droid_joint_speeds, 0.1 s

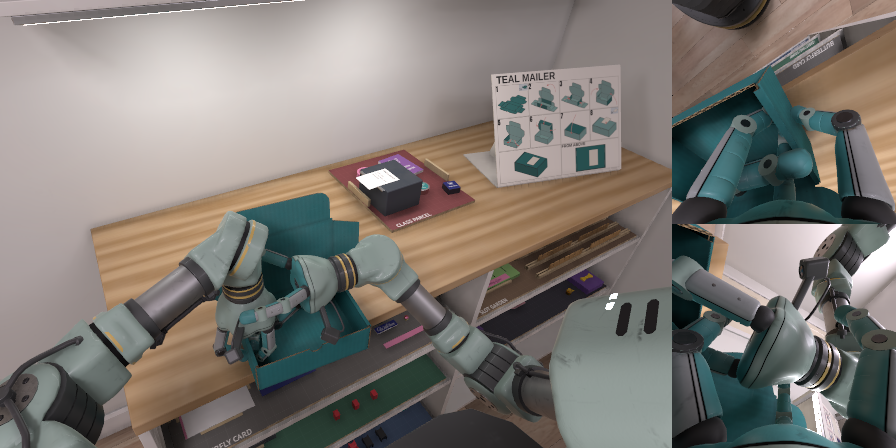R joints 37 13 -25 100 -104 71 114, 512 67 153, 9 100 0, 0 0 100, 121, tips 0 -69 147, 60 35 147, -59 34 147. L joints 80 19 -77 92 -143 124 117, 511 60 28, 0 0 -100, 1 100 0, 1, tips 0 16 143, 5 0 146, -4 -1 145. Torso joints 256. Base. Camera 67 169 650, 68 -40 -62, -49 -87 3

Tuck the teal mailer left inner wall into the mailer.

[0.00, 0.00, 0.00, 0.00, 0.00, 0.00, 0.00, 0.15, 0.000, 0.000, 0.000, 0.000, 0.000, 0.000, 0.000, 0.000, 0.000, 0.00, 0.00, 0.00, 0.00, 0.00, 0.00, 0.00, 0.82, 0.000, 0.000, 0.000, 0.000, 0.000, 0.000, 0.000, 0.000, 0.000, 0.000, 0.000, 0.000, 0.00]
